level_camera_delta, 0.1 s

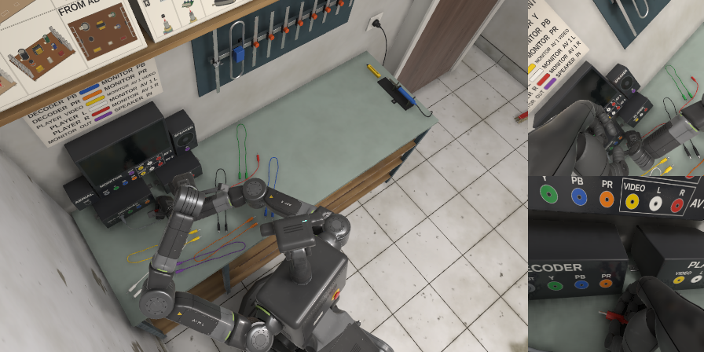R -356 1608 618, -49 87 -9, -17 0 99, 1, tips 18 34 106, 18 58 107, 6 43 74, -10 40 66, -21 39 59. L -159 1177 512, 0 100 0, 35 0 -94, 8, tips 18 -30 106, 18 -63 107, 6 -44 74, -10 -40 66, -22 -39 60. Base. Camera 1604, 6 89 45, 100 -6 0

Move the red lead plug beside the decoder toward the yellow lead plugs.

R500501499500500500499t501509496i502491496m500500498r500500498l500500498 L500500500500500500501t500500500i500500500m500500500r500500501l500500500 B500500500
